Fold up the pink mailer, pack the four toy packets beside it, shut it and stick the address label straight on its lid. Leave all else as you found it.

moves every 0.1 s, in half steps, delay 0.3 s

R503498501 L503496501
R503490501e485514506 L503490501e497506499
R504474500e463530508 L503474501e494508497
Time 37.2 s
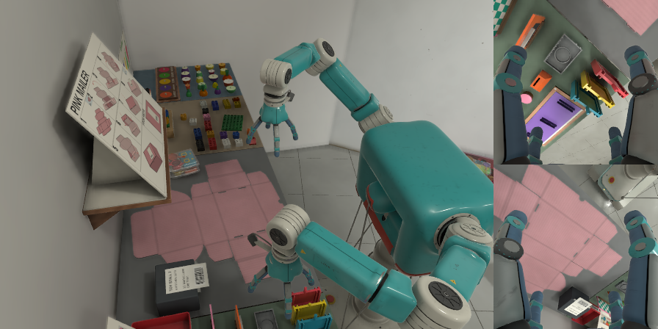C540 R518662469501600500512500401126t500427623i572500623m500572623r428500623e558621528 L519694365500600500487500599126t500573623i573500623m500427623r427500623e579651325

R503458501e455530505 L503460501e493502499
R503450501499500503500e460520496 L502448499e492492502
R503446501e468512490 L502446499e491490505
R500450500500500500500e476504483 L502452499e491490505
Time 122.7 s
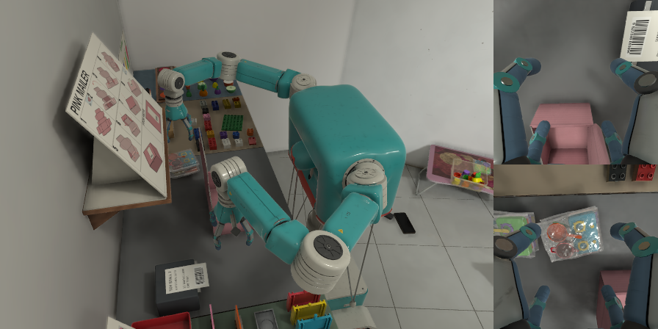C540 R434696526501600500582499442100t500444623i556500623m500557623r443500623e480653581 L487695406500600500443500418100t500556623i557500623m500443623r443500623e533649350

hold
hold
hold
hold
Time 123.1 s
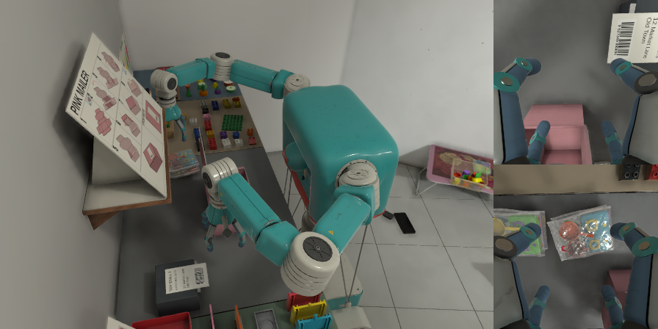C540 R430695524501600500582499443100t500444623i556500623m500557623r443500623e475653579 L483695404500600500443500418100t500556623i557500623m500443623r443500623e529649349

hold
Rt500498500i502500500m500502500r499500500
Rt500487499i513500499m500513499r488500499
Rt500472493i531500491m500531491r469500491
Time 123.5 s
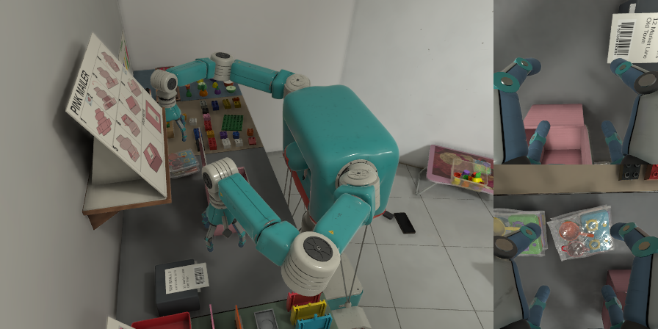C540 R430696524501600500582499443100t500444623i556500623m500557623r443500623e475653579 L483695404500600500443500418100t500556623i557500623m500443623r443500623e529649349

Rt500462483i538500483m500541480r462500483
Rt500467480i533500480m500535477r467500480
Rt500480484i522500482r478500482
Rt500490490
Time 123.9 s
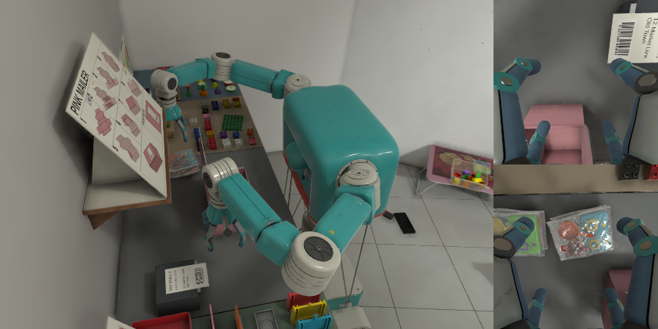C540 R430696524501600500582499443126t500430622i570500622m500570622r430500622e475653579 L483695404500600500443500418100t500556623i557500623m500443623r443500623e530649349

hold
hold
R511532494496488505500t500504504i494500506m500493507r507500507
R520568490492474506500t500512510i488500510m500488511r513500511
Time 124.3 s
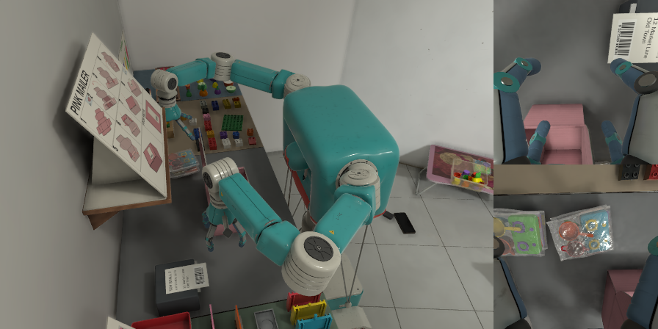C540 R430696524501600500582499443126t500397601i603500601m500604601r397500601e475653579 L483695404500600500443500418100t500556623i557500623m500443623r443500623e530649349

R522582491490470507500t500511508i490500508m500490508r510500508
R520574490492472506500t500504502i496500502m500496502r504500502
R514544493496482505500i501500498m500501498r499500498
Rt500498496i503500496m500503496r497500496
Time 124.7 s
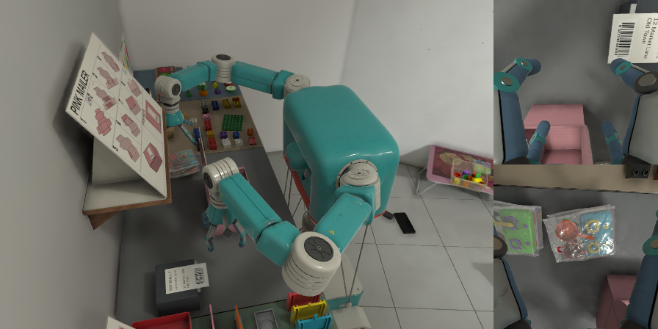C540 R432703523498600497587500451126t500402607i597500608m500597608r403500608e476657582 L483695404500600500443500418100t500556623i557500623m500443623r443500623e530649349

Rt500505503i515500486m500515486r485500486
Rt500499499i509500492m500509492r491500492
Rt500509505i493500505m500493505r507500505
Rt500503502i497500501m500498501r502500501
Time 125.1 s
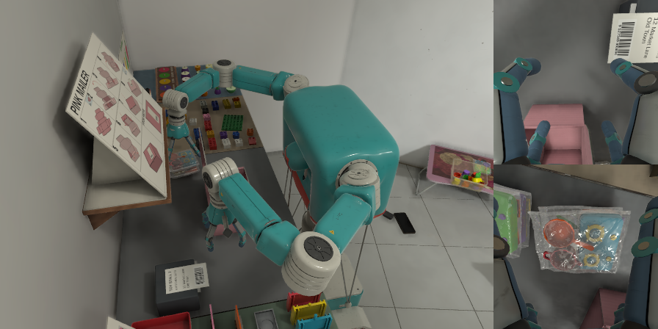C540 R435714521496600493593501463126t500407610i590500614m500590614r410500614e477663585 L483695404500600500443500418100t500556623i557500623m500443623r443500623e530649349

R500496500i491500505m500491505r509500505
Ri497500502m500496502r504500502
R500498500t500512506i488500507m500488507r512500507
Rt500501500i498500501m500499500r501500500
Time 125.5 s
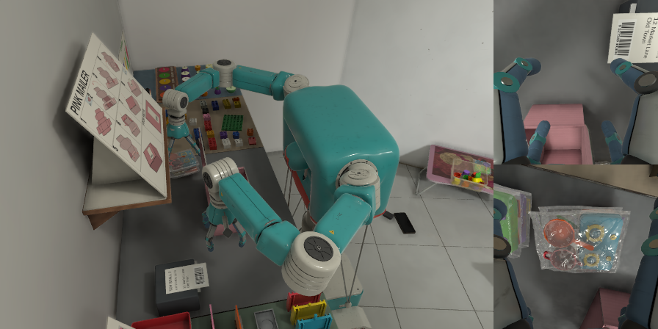C540 R435714521496600493593501463126t500414614i592500612m500592612r408500612e477663585 L483695404500600500443500418100t500556623i557500623m500443623r443500623e530649349

Rt500498499i498500501m500499501r501500501
Ri502500499m500502499r498500499
R503522501
R503568501
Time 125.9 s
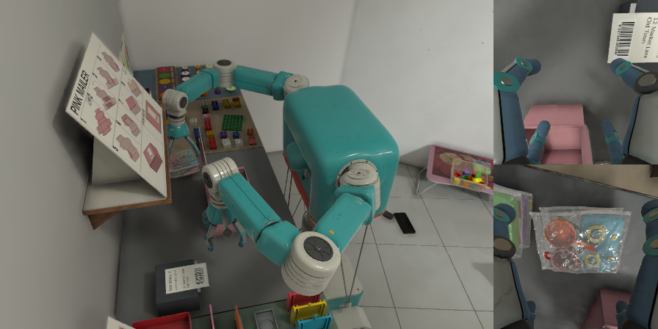C540 R434714521496600493593501463126t500419617i584500616m500585616r415500616e477663585 L483695405500600500443500418100t500556623i557500623m500443623r443500623e529649349

R503590501
R502580499498498501500e502534499
R501550497
R502518499
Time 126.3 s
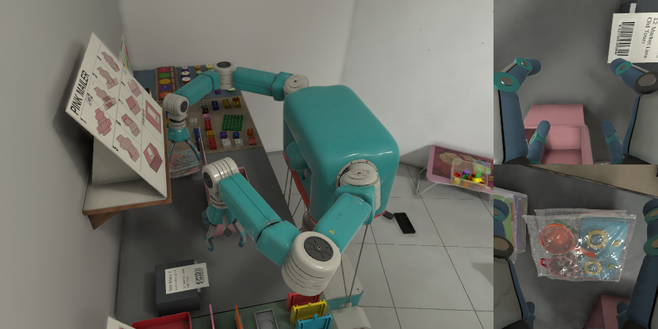C540 R434721521496600493593501463126t500414615i587500615m500587614r413500615e477666585 L483695405500600500443500418100t500556623i557500623m500443623r443500623e529649349

R503502501
hold
Rm500499500
hold
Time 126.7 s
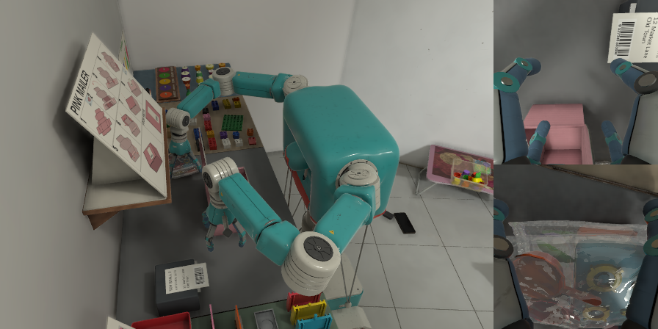C540 R434733521496600492593501464126t500414615i587500615m500587614r413500615e478672584 L483695405500600500443500418100t500556623i557500623m500443623r443500623e529649349

Rt500506504i493500504m500494504r506500504
Rt500512508i487500508m500489507r513500508
Rt500512508i487500508m500489507r513500508
R500498500t500511505i488500506m500489506r513500506
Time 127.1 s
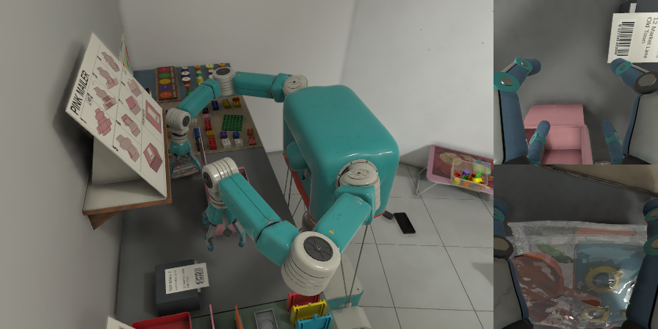C540 R435733521496600492593501464126t500414615i587500615m500586615r413500615e478672585 L483695405500600500443500418100t500556623i557500623m500443623r443500623e529649349

Rt500510502i488500503m500489504r513500503
Ri488500501m500489502r512500501
Ri494500500m500492501r506500500
Rt500503500i495500500m500493500r505500500
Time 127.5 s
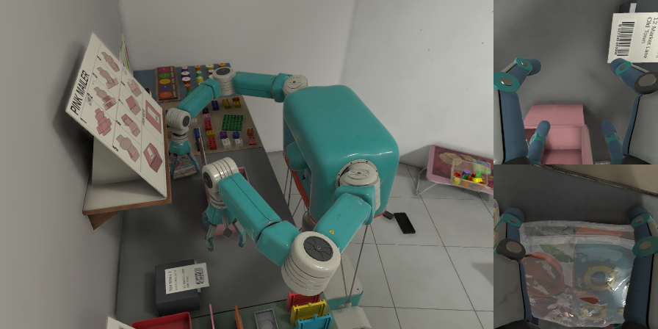C540 R434733521496600492593501464126t500426623i575500622m500576621r425500622e478672585 L483695405500600500443500418100t500556623i557500623m500443623r443500623e529649349

Rt500504500i496500501m500495501
hold
hold
Rt500503502i491500502m500490502r509500502
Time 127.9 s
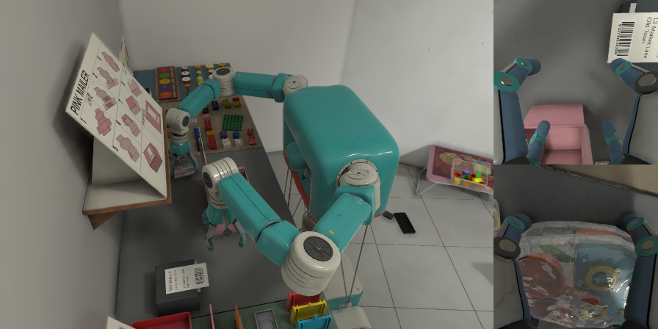C540 R434733521496600492593501464122t500432623i567500622m500568622r434500622e478672585 L483695405500600500443500418100t500556623i557500623m500443623r443500623e529649349

Rt500507502i484500502m500484502r515500502
Rt500510502i481500502m500481502r519500502
Rt500510501i484500501m500484501r516500501
Rt500507500i490500500m500490500r510500500
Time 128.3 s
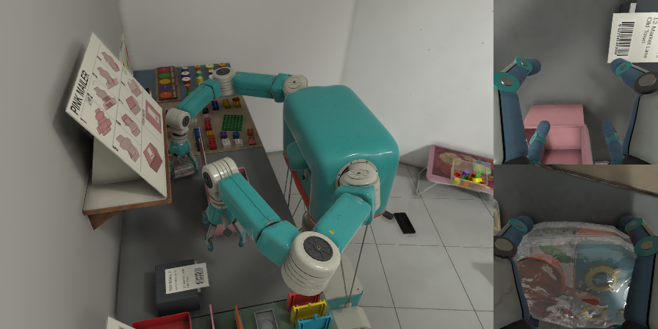C540 R434733521496600492593501464117t500435623i565500623m500565623r436500623e478672585 L483695405500600500443500418100t500556623i557500623m500443623r443500623e529649349

Rt500504500i495500500m500495500r506500500
Rr504500500
Rt500503500i497500500m500497500
R503498501t500503499
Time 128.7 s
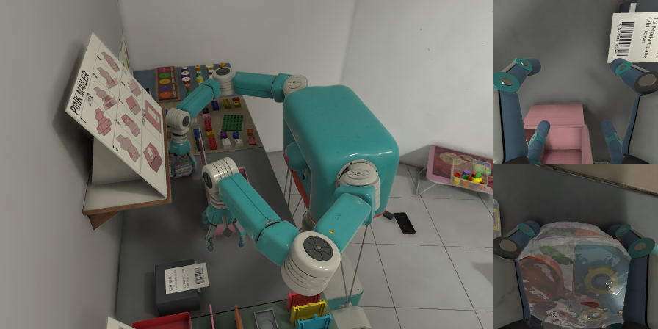C540 R434733521495600492593501464097t500442624i552500624m500552624r448500624e478672585 L483695405500600500443500418100t500556623i557500623m500443623r443500623e529649349

Rr503500499
Rm500497500
hold
hold
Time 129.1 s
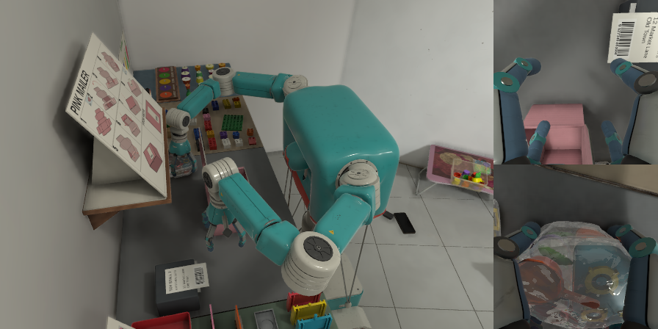C540 R434733521495600492593501464097t500443624i553500624m500553624r448500624e478672585 L483695405500600500443500418100t500556623i557500623m500443623r443500623e529649349

R500498500i497500499r503500500
hold
R502494499m500497500
R503478501
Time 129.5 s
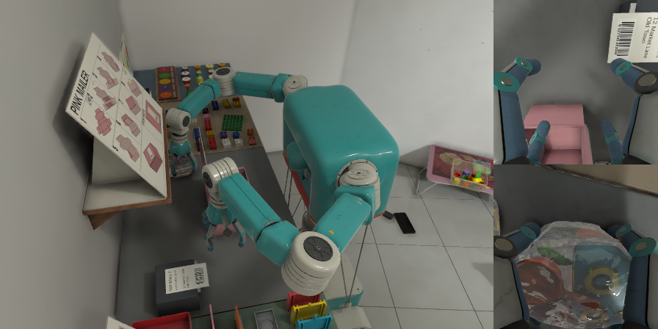C540 R434734521495600492593501464097t500443623i553500624m500553624r448500623e478672585 L483695405500600500443500418100t500556623i557500623m500443623r443500623e529649349

R503456501
R507428501
R515408503
R539408509
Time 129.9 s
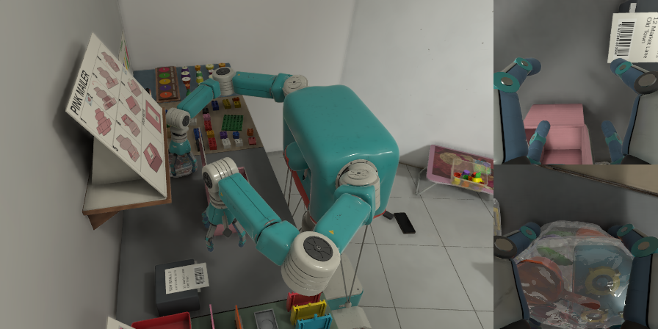C540 R434732521496600492593501464097t500443623i553500623m500553624r448500623e478671585 L483695405500600500443500418100t500556623i557500623m500443623r443500623e529649349

R554422513
R539456509
hold
hold
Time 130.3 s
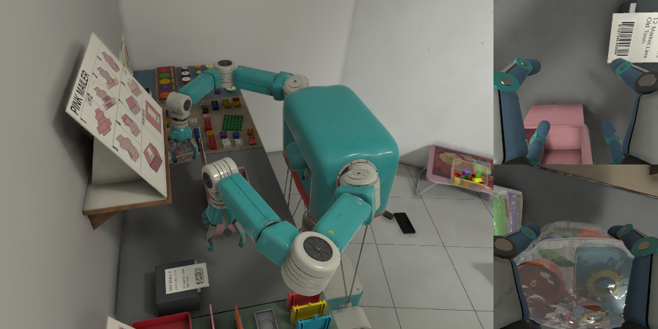C540 R438715522495600492593501464097t500443623i553500623m500553623r448500623e479663588 L483695405500600500443500418100t500556623i557500623m500443623r443500623e529649349

L502498499
R503496501
hold
hold
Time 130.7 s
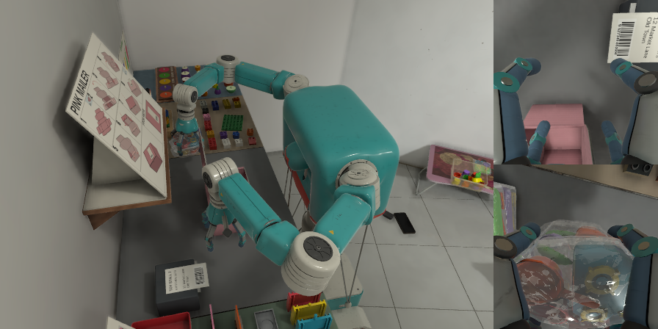C540 R443710523495600492593501464097t500443623i553500623m500553623r448500623e481660590 L483695405500600500443500418100t500556623i557500623m500443623r443500623e529649349

hold
hold
hold
hold
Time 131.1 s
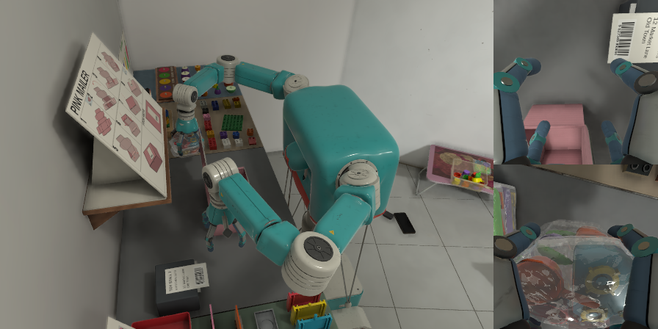C540 R443710523496600492593501464097t500443623i553500623m500553623r448500623e481660590 L483695404500600500443500418100t500556623i557500623m500443623r443500623e530649349

hold
hold
hold
hold
hold
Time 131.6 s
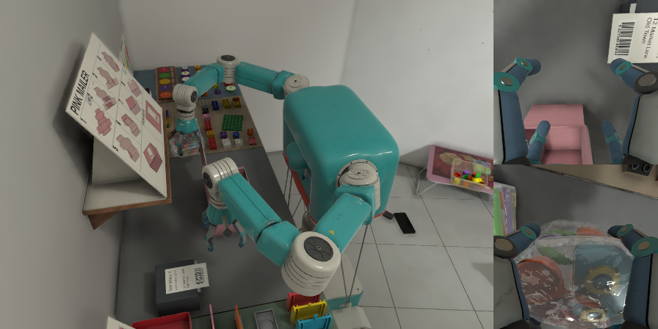C540 R443710523496600492593501464097t500443623i553500623m500553623r448500623e481660590 L483695404500600500443500418100t500556623i557500623m500443623r443500623e530649349

hold
hold
hold
hold
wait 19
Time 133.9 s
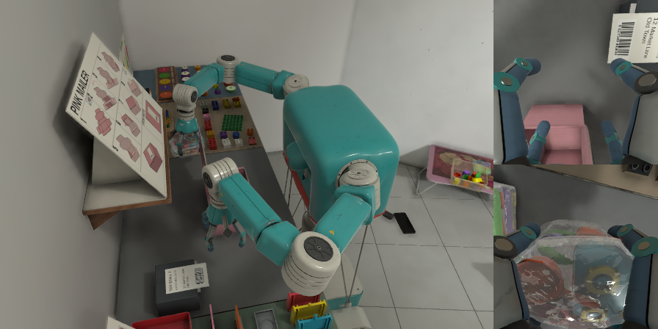C540 R443710523496600492593501464097t500443623i553500623m500553623r448500623e481660590 L483695404500600500443500418100t500556623i557500623m500443623r443500623e530649349

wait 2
R542492512504510498500
R583488525505518497500e527478538
R599486530506520499500
R599486521506520499500
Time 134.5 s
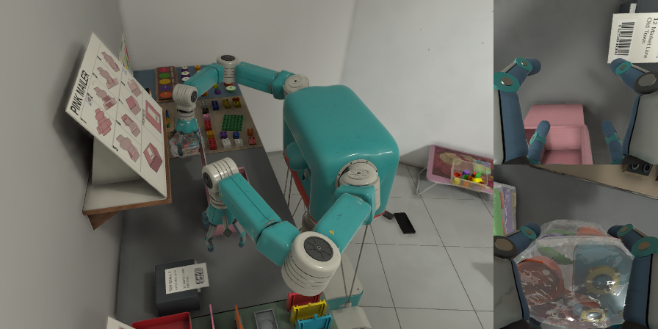C540 R444710523496600492593501463097t500443623i553500623m500553623r448500623e481660590 L483695404500600500443500418100t500556623i557500623m500443623r443500623e530649349

R591490493505518497500
R581490465504516498500
R560494433
R537496411
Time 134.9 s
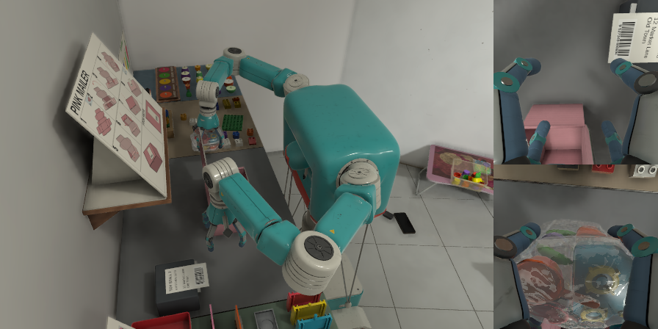C540 R465707528496600498586502449097t500443623i553500623m500553623r448500623e487656598 L483695405500600500443500418100t500556623i557500623m500443623r443500623e530649349

R524498402
R521498401
R522498403e464500397
R521498401e473496392
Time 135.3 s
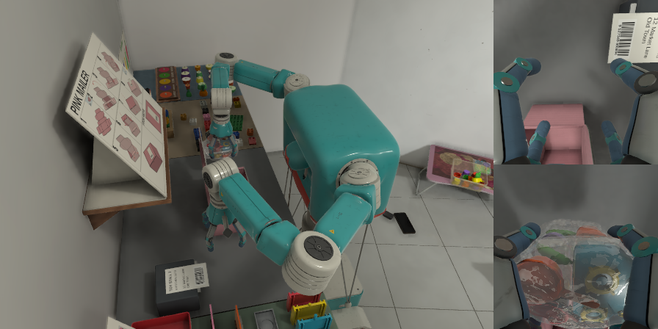C540 R476707512496600499583503445097t500443623i553500623m500553623r448500623e479656587 L483695404500600500443500418100t500556623i557500623m500443623r443500623e530649349

R521498401
R521496401
R522498403
R521498401
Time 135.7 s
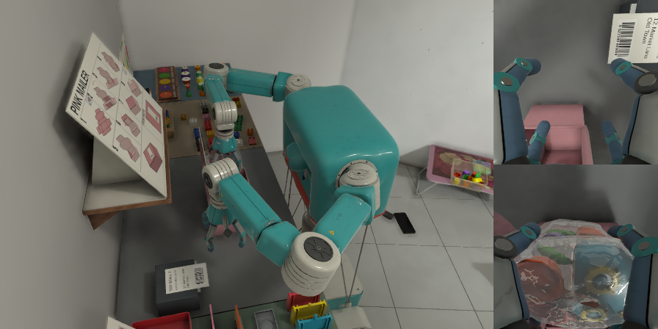C540 R480707490497600500583503445097t500443623i553500623m500553623r448500623e470657564 L483695404500600500443500418100t500556623i557500623m500443623r443500623e529649349

R519498402
R520500408499500503500
R516510435
R508518464
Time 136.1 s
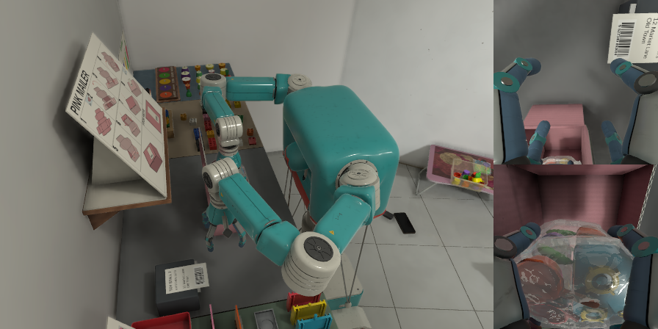C540 R484707468496600500583503445097t500443623i553500623m500553623r448500623e469657541 L483695404500600500443500418100t500556623i557500623m500443623r443500623e530649349

R502522487
R502526499
R503540501
R500554500
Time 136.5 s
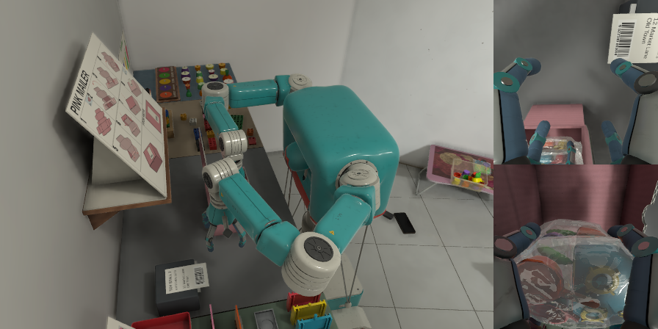C540 R486710456495600500583504445097t500443623i553500623m500553623r448500623e472658526 L483695404500600500443500418100t500556623i557500623m500443623r443500623e529649349

R500562500
R501560502
R503552501
R503542501e502518499
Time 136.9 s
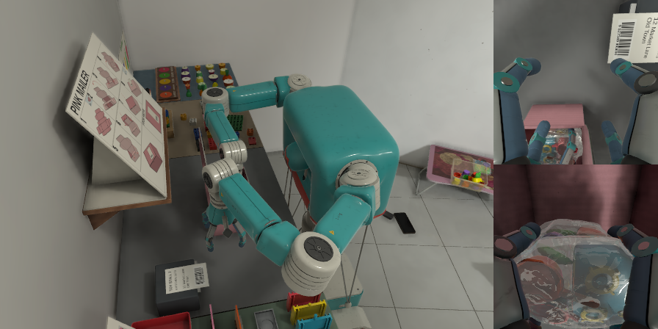C540 R486721455495600499583504445097t500443623i553500623m500553623r448500623e472664526 L483695404500600500443500418100t500556623i557500623m500443623r443500623e529649349

R502522499
hold
hold
hold
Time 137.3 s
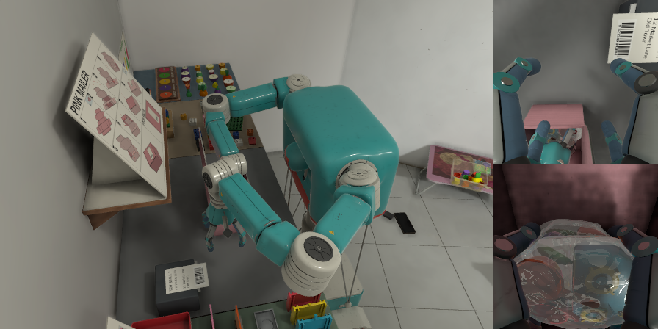C540 R486732456495600499583504445097t500443623i553500623m500553623r448500623e472670526 L483695404500600500443500418100t500556623i557500623m500443623r443500623e530649349

hold
R501498502i498500501m500498500r501500501
R500498504t500496501i505500502m500505501r494500502
Rt500489501i515500501m500515500r484500501
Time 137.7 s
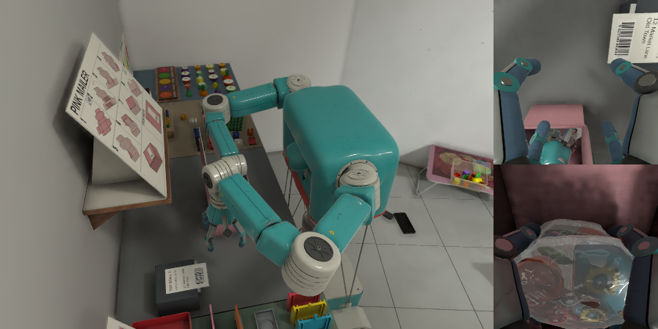C540 R486732456495600499583504445097t500443623i553500623m500553623r448500623e473670526 L483695404500600500443500418100t500556623i557500623m500443623r443500623e530649349

R502498504t500485499i519500499m500519499r481500499
R502498504t500487499i516500498m500516498r484500498
Ri511500497m500511497
R501496502i506500498m500506498r498500499
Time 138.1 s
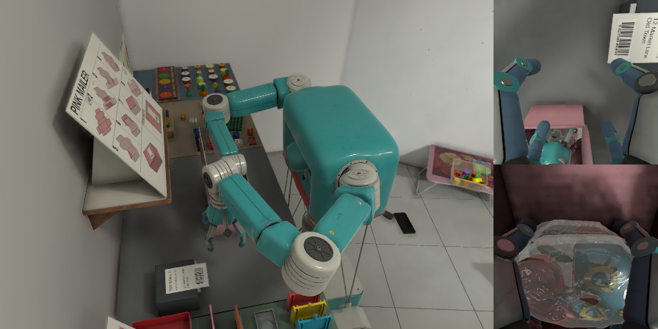C540 R486732456495600499583504445115t500435624i563500624m500563624r437500624e472670526 L483695404500600500443500418100t500556623i557500623m500443623r443500623e530649349

R501494502t500501500
R501484502i499500501
R501468502i497500502
R503444501m500499500
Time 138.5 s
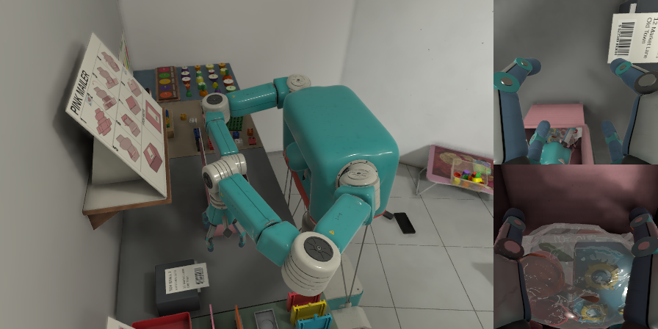C540 R486732457495600499583504445126t500425623i577500621m500576622r426500623e472670527 L483695404500600500443500418100t500556623i557500623m500443623r443500623e530649349

R503424501i497500501m500497501
R501410502m500497501
R501412502m500498501
R503444501
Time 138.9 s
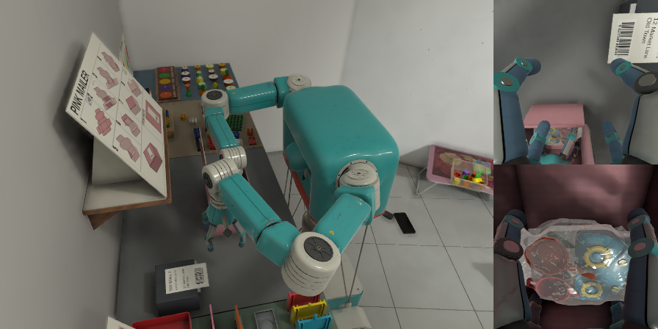C540 R486723457495600499583504445126t500426623i575500623m500577621r426500622e472667527 L483695404500600500443500418100t500556623i557500623m500443623r443500623e530649349

R502480499
hold
hold
hold
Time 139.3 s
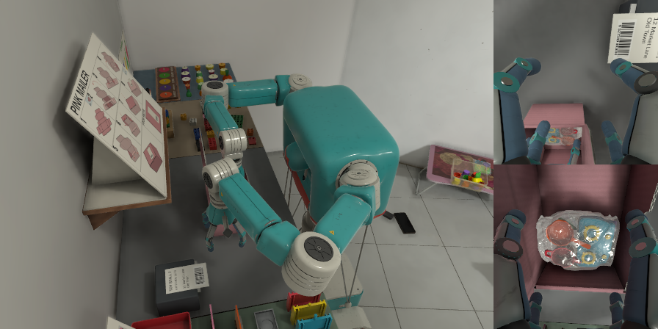C540 R486709457495600499583504445126t500426623i573500623m500574622r426500622e472658528 L483695404500600500443500418100t500556623i557500623m500443623r443500623e530649349

hold
hold
hold
hold
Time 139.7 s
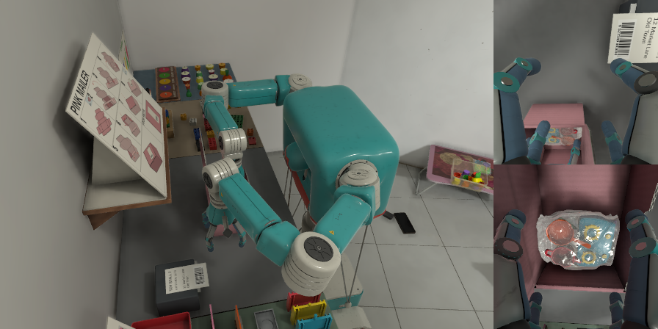C540 R486709457495600499583504445126t500426623i574500623m500574623r426500622e472658527 L483695404500600500443500418100t500556623i557500623m500443623r443500623e530649349

hold
hold
hold
hold
